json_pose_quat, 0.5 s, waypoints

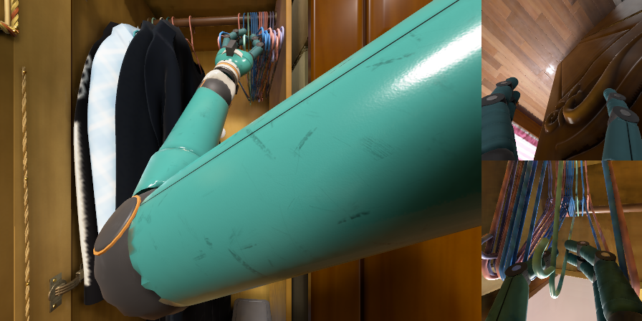R 518 -389 268, 14 -54 83, 78 58 24, 9, tips 0 -14 146, 12 12 147, -12 12 146. L 499 242 119, 0 0 -100, 0 -100 0, 126, tips 0 75 145, 12 -74 147, -12 -74 147. Head -41 0. Camera 169 -59 -56, 75 -66 0, -66 -75 0
{"right": {"position": [0.518, -0.389, 0.268], "rotation": [0.869, 0.224, 0.185, -0.400], "gripper": 0.009, "thumb": [0.000, -0.014, 0.146], "index": [0.012, 0.012, 0.147], "middle": [-0.012, 0.012, 0.146]}, "left": {"position": [0.499, 0.242, 0.119], "rotation": [0.000, 1.000, 0.000, 0.000], "gripper": 0.126, "thumb": [0.000, 0.075, 0.145], "index": [0.012, -0.074, 0.147], "middle": [-0.012, -0.074, 0.147]}, "head": [-0.720, 0.000]}

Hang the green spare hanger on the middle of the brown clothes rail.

{"right": {"position": [0.520, -0.387, 0.268], "rotation": [0.864, 0.246, 0.171, -0.406], "gripper": 0.000, "thumb": [0.000, -0.006, 0.146], "index": [0.012, 0.004, 0.147], "middle": [-0.012, 0.005, 0.147]}, "left": {"position": [0.499, 0.241, 0.119]}}
